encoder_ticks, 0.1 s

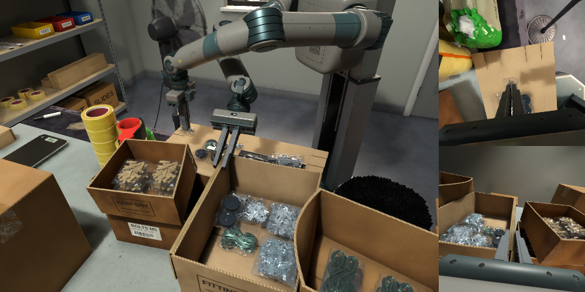R joints 86 -19 -104 64 -153 34 -104, 686 433 206, 58 69 -42, 77 -64 0, 14. L joints 102 11 -122 75 111 -65 11, 695 53 112, 0 0 -100, -71 -70 0, 4. Torso joints 678. Camera 877 1016 714, -25 -77 -59, -94 34 -5
3022,1832,863,2782,305,2433,866,14,3208,2169,657,2896,3308,1303,2170,4,678

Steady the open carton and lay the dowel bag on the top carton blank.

3023,1833,862,2781,308,2432,864,11,3162,2150,635,2896,3275,1356,2205,7,678
